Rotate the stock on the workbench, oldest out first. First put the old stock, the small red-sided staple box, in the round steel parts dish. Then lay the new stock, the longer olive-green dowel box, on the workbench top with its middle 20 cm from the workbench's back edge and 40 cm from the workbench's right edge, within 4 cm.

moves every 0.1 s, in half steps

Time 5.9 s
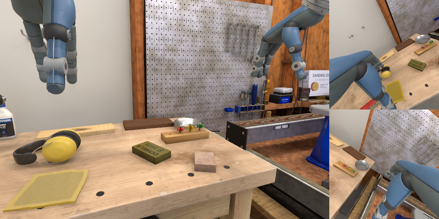C513 R600508432500600500465500594154t526483696i537667699m507668700r478668694e643373321 L445508352500600500535500406153t527517696i537333698m507332700r478331694e423386229

R501496498 L501498498
hold
Ri501500500m501500500r500484502
R501498496i503500500m502500500r500434490 L501496496
Ri504500500m503500500r502407454 L501496496
Rm503500500r504422417
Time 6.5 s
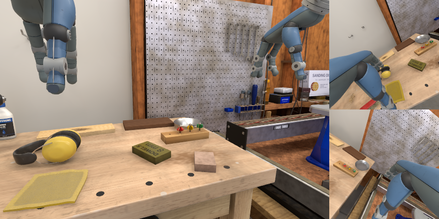C513 R600508432500600500465500594154t526483696i540667699m509668700r478599680e643373321 L445508352500600500535500406153t527517696i537333698m507332700r478331694e423386229

Rr504465428
R501496498
Rr500500489
Rt500501500i501498501m500499500
R490502490500496500500t500505501i501493501m500495500
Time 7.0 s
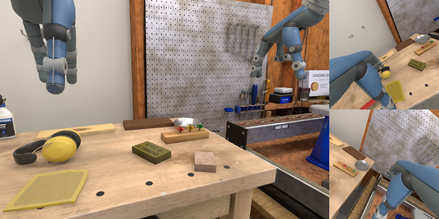C513 R600508432500600500465500594154t526482696i541667699m511668700r482564607e643373321 L445508352500600500535500406153t527517696i537333698m507332700r478331694e423386229

R473512479500492500500t500507502i500492501m500494500
R448526463500484500500t500507502m500489500
R427536451500476500500t500505501i500496500m500494500
R414544442500468500500t500509500i500495500m500495500
R409546438500464500500i500495500m500495500
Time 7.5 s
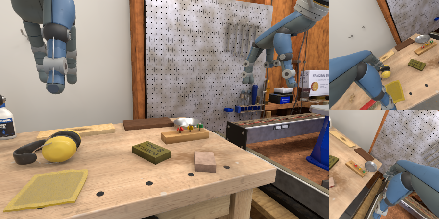C513 R587515424501600500452501587137t526493699i542655700m511657700r481564607e642375323 L445508352500600500535500406153t527517696i537333698m507332700r478331694e423386229

R409546438500460503500i500496500
R410544440500458503500t500505499i500495500m500494500
R414544442499458504500t500503500m500495500
R415544443498458503500t500505500i500495500m500494500
R415544443498458503500t500505500m500497500
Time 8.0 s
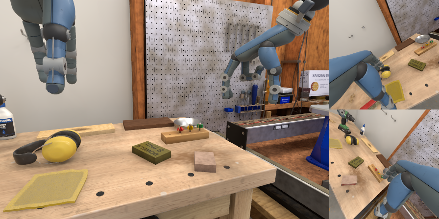C513 R566526410502600500425501567121t526502698i541648700m511648699r481564607e645383332 L445508352500600500535500406153t527517696i537333698m507332700r478331694e423386229

R415542443499458504500t500513501i500494501m500494500r500501498
R415542443499458504500t500502500i500497500m500496500r500501500
R414544442499458504500t500507500i500490500m500489500
R412548441499460504500t500507499i500491499m501489500r500500501
R412552441499462504500i500491500m501495500
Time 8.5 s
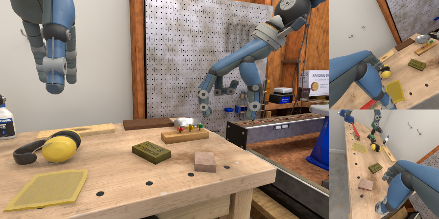C513 R545538397502600500407502537098t527513698i541637700m511636700r481565606e644397344 L445508352500600500535500406153t527517696i537333698m507332700r478331694e423386229

R415556443499464504500t500502500m500497500
R420562446499468504500t500503500m500497500
R438560459499476504500t501516499i500492499m499490498r500500496
R461554472499486504500t500506500i500497500m500497500r500500499
R483536486499494504500t500496500i500502500m500502501r500500501
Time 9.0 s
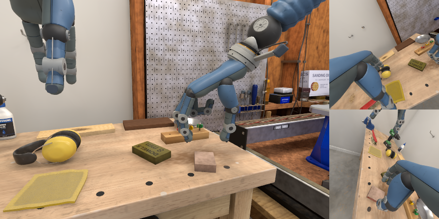C513 R529551386503600500401502515078t527525698i541628700m511628698r481565604e635411354 L444508352500600500535500406153t527517696i537333698m507332700r478331694e423386229

R496516492m500505501
R502502497501500506500
L504496498
hold
hold
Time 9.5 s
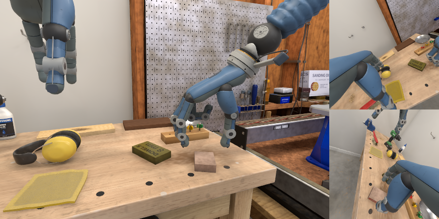C513 R527554385500600500401500513090t527517698i541632700m511633700r481565606e636414356 L445508352500600500535500406153t527517696i537333698m507332700r478331694e423386229

hold
hold
R504494498
hold
hold
hold
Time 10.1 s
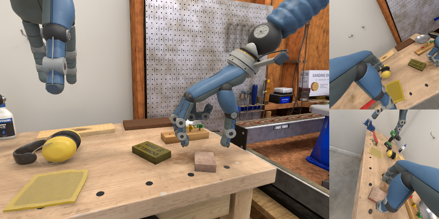C513 R528554385500600500401500513090t527517698i541632700m511633700r481565606e636414356 L445508352500600500535500406153t527517696i537333698m507332700r478331694e423386229

R503502500t500503500i500499500m500499500
R503518500
R504536498500502500500t500506500i500498500m500498500r500500498
R504554498i500495500m500495500r500499500
R503558500t500508500i500491500m500491500
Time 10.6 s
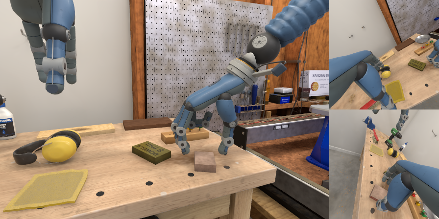C513 R528562385500600500401500514080t527523698i541629700m511629700r481564606e634417358 L444508352500600500535500406153t527517696i537333698m507332700r478331694e423386229

R503550500t500511500i500488500m500488500r500500501
R503534500t500510500i500488500m500488500
R504516498t500509500i500488500m500488500
Rt500497500i500498500m500498500
Rt500500499r500500499
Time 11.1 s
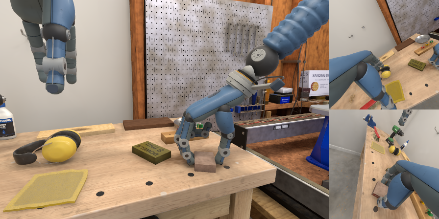C513 R528568385500600500401500514059t527531698i541615700m511616700r481565606e632423360 L445508352500600500535500406153t527517696i537333698m507332700r478331694e423386229

Rt500505499i500500499m500501499r500500495
Rt500512499i500494499m500494499
Rm500494499r500500495
Ri500494499m500494499r500500495
Rt501510498i499494499
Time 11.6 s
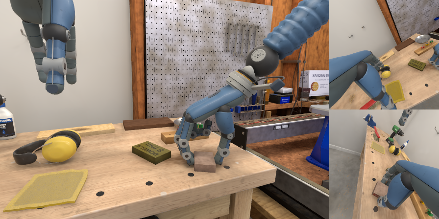C513 R528568385500600500401500514055t527534698i542615700m511615700r481565599e632423360 L445508352500600500535500406153t527517696i537333698m507332700r478331694e423386229

Rr500501496
R503494500r500501496
R501480498
R501464498r500501496
R501444498
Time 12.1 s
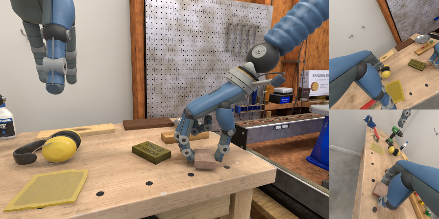C513 R528565385500600500401500514055t527534698i541615700m511615700r481566593e633421359 L445508352500600500535500406153t527517696i537333698m507332700r478331694e423386229

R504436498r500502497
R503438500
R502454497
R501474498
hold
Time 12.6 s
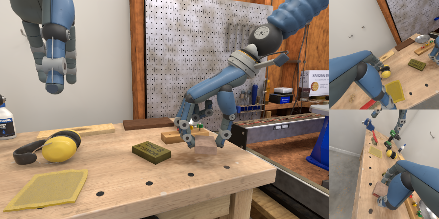C513 R528554385500600500401500514055t527534698i541614700m511615700r481568591e636414356 L445508352500600500535500406153t527517696i537333698m507332700r478331694e423386229

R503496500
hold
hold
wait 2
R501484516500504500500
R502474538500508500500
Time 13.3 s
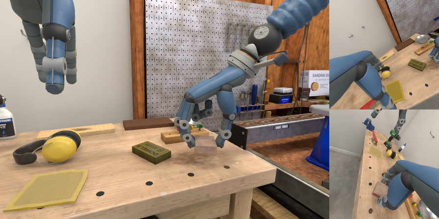C513 R528554385500600500401500514055t527534698i541615700m511615700r481568591e635414356 L445508352500600500535500406153t527517696i537333698m507332700r478331694e423386229

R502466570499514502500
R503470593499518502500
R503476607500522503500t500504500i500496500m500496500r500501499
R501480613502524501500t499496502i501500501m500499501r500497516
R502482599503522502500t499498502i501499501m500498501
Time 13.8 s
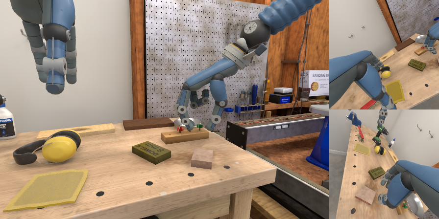C513 R528548408499600499404500529039t528543697i541608699m511608699r482567594e635416357 L445508352500600500535500406153t527517696i537333698m507332700r478331694e423386229

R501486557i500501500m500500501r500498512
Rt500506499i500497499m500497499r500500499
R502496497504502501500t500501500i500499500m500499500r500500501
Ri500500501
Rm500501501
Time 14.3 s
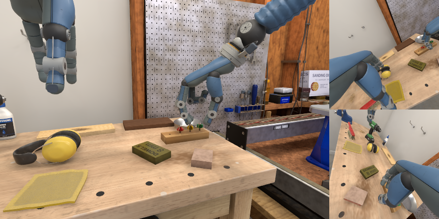C513 R527547415499600500406499535038t527543698i542607700m511607699r481565606e633417357 L445508352500600500535500406153t527517696i537333698m507332700r478331694e423386229

hold
R502498497t500494500i500505500m500505500
R501498484t500492500i500508500m500508500 L504496498
R503498468500498500500t500496500i500503500m500503500
R502500448500496500500t500492500i500507500m500507500
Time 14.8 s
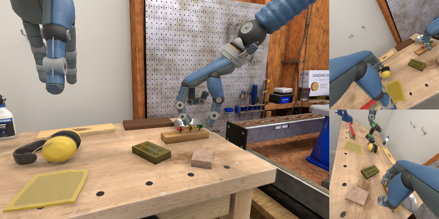C513 R527547414499600500406499535051t527536698i541614700m511614700r481565607e633415357 L445508352500600500535500406153t527517696i537333698m507332700r478331694e423386229

R502502435500492500500t500496500i500503500m500503500
R500506424498490499500t500491500i500509500m500509500
R502512421500490497500t500497500i500503500m500503500
R502518428500492497500t500491500i500509500m500509500
R501522440498494499500t500497500i500503500m500503500
